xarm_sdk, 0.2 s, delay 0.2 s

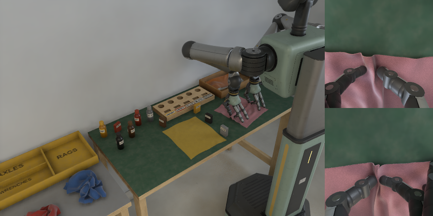R 345 -59 17, 1 1 -100, -98 -21 -1, 3, tips 0 -12 143, 23 87 142, 0 8 143, -23 81 144. L 305 129 18, 0 0 -100, 98 21 0, 16, tips 0 6 145, 23 -102 129, 0 -28 146, -23 -103 129. Base. Camera -824 1104 1083, 75 -34 -57, -45 -89 -6
right.set_servo_cartesian([345.2, -58.7, 16.6, -179.6, 0.4, -77.9])
right.set_gripper_position(18)
right.move_thumb(0.0, -12.2, 142.9)
right.move_index(23.0, 86.7, 141.5)
right.move_middle(0.0, 8.1, 142.6)
right.move_ring(-23.0, 81.2, 143.7)
left.set_servo_cartesian([304.7, 128.7, 18.1, -179.9, 0.1, 102.3])
left.set_gripper_position(106)
left.move_thumb(0.0, 5.8, 144.9)
left.move_index(23.0, -102.5, 129.2)
left.move_middle(0.0, -27.7, 146.3)
left.move_ring(-23.0, -102.6, 129.0)
base.move(0.0, 0.0, 0.0)

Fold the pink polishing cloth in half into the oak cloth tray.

right.set_servo_cartesian([343.7, -59.2, 13.9, -179.9, 0.4, -77.9])
right.set_gripper_position(0)
right.move_thumb(0.0, -5.8, 141.9)
right.move_index(23.0, 89.3, 140.0)
right.move_middle(0.0, 5.2, 142.6)
right.move_ring(-23.0, 77.7, 145.4)
left.set_servo_cartesian([304.0, 128.7, 16.3, -179.9, 0.0, 102.3])
left.set_gripper_position(0)
left.move_thumb(0.0, -2.4, 141.1)
left.move_index(23.0, -96.5, 134.2)
left.move_middle(0.0, -14.4, 143.4)
left.move_ring(-23.0, -96.6, 134.0)
base.move(-0.1, 0.0, 0.0)
